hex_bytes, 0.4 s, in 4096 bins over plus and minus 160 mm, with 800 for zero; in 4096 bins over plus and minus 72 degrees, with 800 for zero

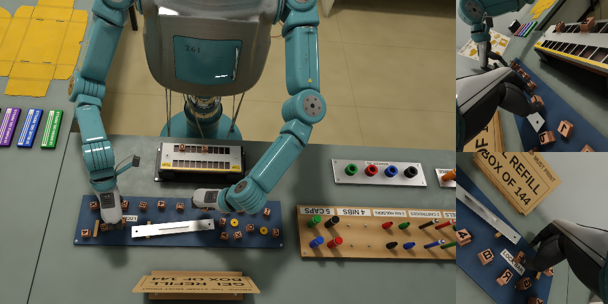R -217 964 268, 0 100 0, 15 0 -99, 14, tips 15 26 124, 15 68 126, 6 44 74. L 27 967 312, 0 100 0, 99 0 -17, 4, tips 15 -34 124, 15 -62 125, 6 -44 72. Base. Camera 1017, 9 89 46, 100 -10 0

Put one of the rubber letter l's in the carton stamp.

800800800800800800D948008008008008008008008008008EA83858D8017FC4DDFFF8008008008008008008017FD7E1800800800
